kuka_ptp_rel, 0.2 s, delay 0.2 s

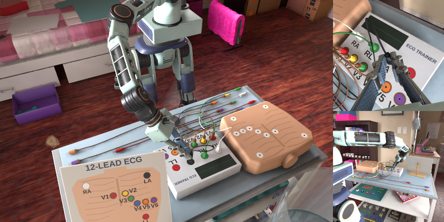R joints 60 89 67 55 144 -57 106, 673 -231 109, 37 49 -79, 76 -64 -4, 13. Torso joints 422. Base. Camera 1157 -542 860, -65 31 -69, 43 90 0

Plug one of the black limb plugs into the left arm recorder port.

PTP_REL {A1 -0.28, A2 0.47, A3 -0.11, A4 -0.45, A5 -0.07, A6 0.13, A7 -0.23}
GRIP(0.0)
